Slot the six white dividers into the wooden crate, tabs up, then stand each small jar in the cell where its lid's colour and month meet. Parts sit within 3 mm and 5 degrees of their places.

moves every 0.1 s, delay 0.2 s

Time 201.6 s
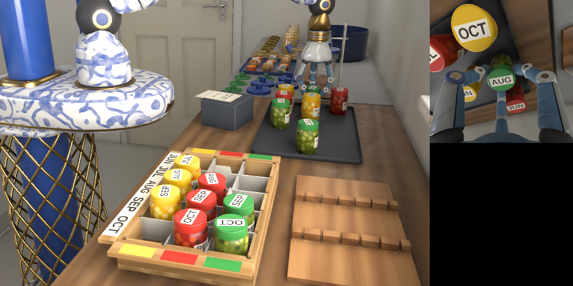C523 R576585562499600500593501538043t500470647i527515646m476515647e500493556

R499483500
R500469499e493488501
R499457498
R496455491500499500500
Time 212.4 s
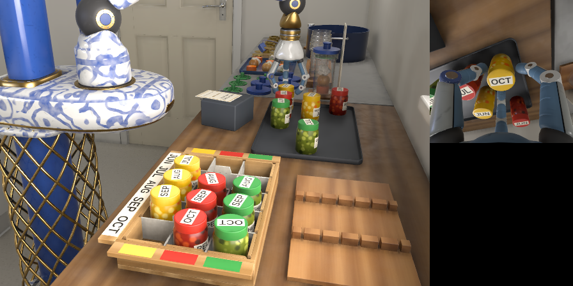C523 R556584567500600500590501543058t500463647i532519646m468519647e488478562

Rt500505500i496498500m504498500
Rt500505500i496498500m504498500
Rt500501500i496498500m504498500
Rt500499500i496497500m504498500
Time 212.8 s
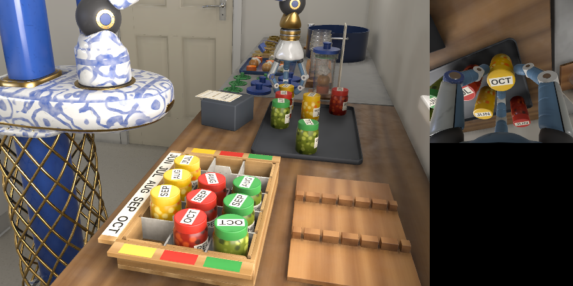C523 R556585567499600499591501542049t500468647i528517646m472516646e488478562

Rt500502500i499499500m501499500
Rt500509498i492495497m508495497
Rt500515495i484491493m516491493
Rt500518493i479488490m521488490
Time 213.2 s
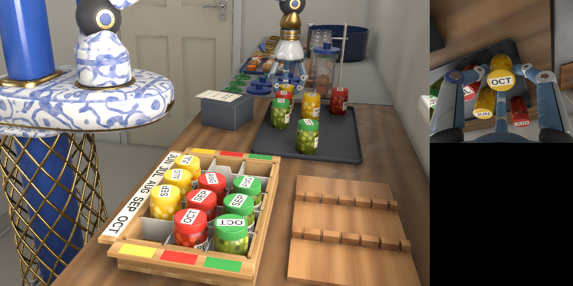C523 R556584567499600500591501542046t500469647i527516647m473515647e488478562

R500494500
R500484500t500516494
R499471499
R499459498
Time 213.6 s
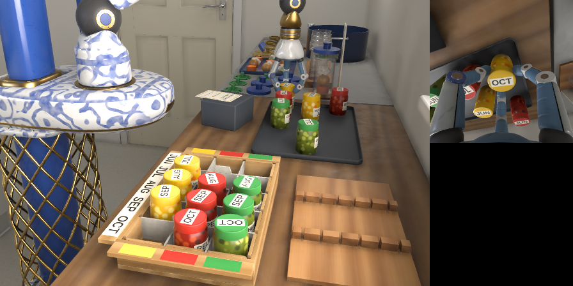C523 R556583567499600499591501542042t500472646i525515646m475515646e488477562

R497456492500501500500
R492463482500503500500
R487474470500504501500
R482484459500506501500e485480485
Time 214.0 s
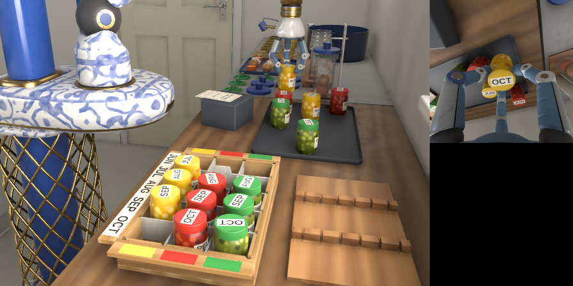C523 R555566565500600500591500541042t500472646i526514646m474515646e482470559

R479493452500507500500i480491492e485482484
R478497450500506500500
R478499449499506501500i479492492m521489491
R478499449499507501500
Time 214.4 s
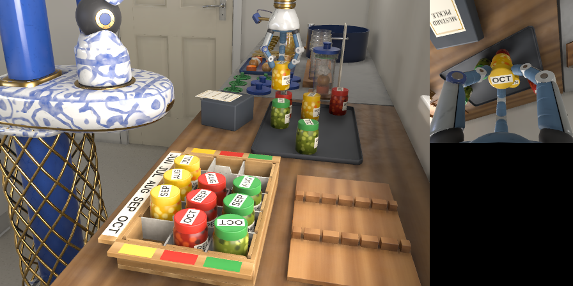C523 R547561546500600500594500533042t500472646i526513646m474515646e475461552

R478499450500507500500
R478499449500507500500
R478499449499507501500
R478499450499506501500
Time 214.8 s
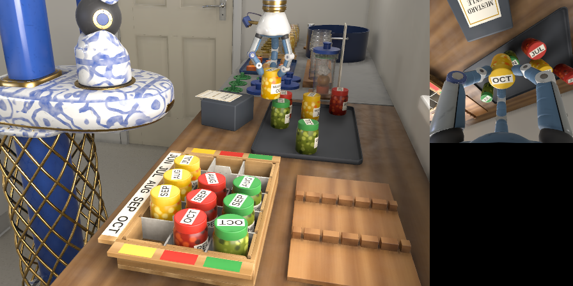C523 R537560524500600500597500523042t500473646i525514646m474515646e470455542

R478499450499506500500i479492491e496496486
R478499450499507500500
R478499450500507500500
R479500449500507500500
